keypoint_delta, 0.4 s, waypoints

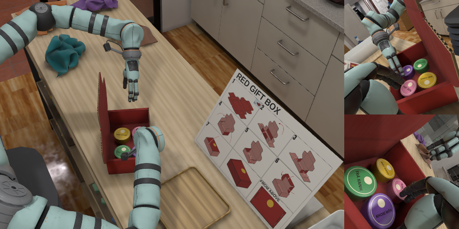R -87 998 775, 5 99 11, -23 -10 97, 70, tips 13 -2 105, 18 81 106, 3 80 106. L -148 923 953, -20 96 -17, -37 9 92, 62, tips 12 -2 104, 18 -76 105, 4 -76 105. Base. Camera 1897, 0 74 68, 100 0 0

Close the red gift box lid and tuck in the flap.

R536500532513499514483500494t500500500m500500500 L501500500499501500499501500t500499500i500500500m500500500 B500500500
